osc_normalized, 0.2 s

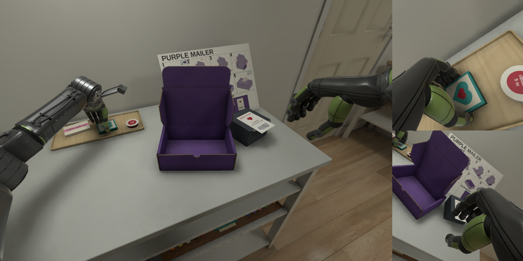R 457 -126 235, 15 20 -97, 77 59 24, 36, tips 15 21 125, 21 72 126, 4 72 125, -13 72 122, -28 75 109. L 617 512 19, -2 -1 -100, -74 -67 2, 66, tips 16 -5 124, 21 -86 126, 4 -86 125, -13 -86 122, -27 -83 109. Base. Head 13 37. Camera 106 20 457, 77 18 -61, 22 -97 0

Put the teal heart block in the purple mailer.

[0.000, 0.000, 0.000, 0.000, 0.000, 0.000, 0.24, 0.000, 0.000, 0.000, 0.000, 0.000, 0.000, 0.000, 0.000, 0.000, 0.000, 0.000, 0.000, 0.000, 0.000, 0.000, 0.000, 0.002, 0.045, 0.000, 0.000, 0.000, -0.07, 0.000, 0.000, 0.000, 0.000, 0.000, 0.000, 0.000, 0.000, 0.000, 0.000, 0.000, 0.000, 0.000, 0.000, 0.000, 0.000, 0.000, 0.000, 0.000, 0.000]
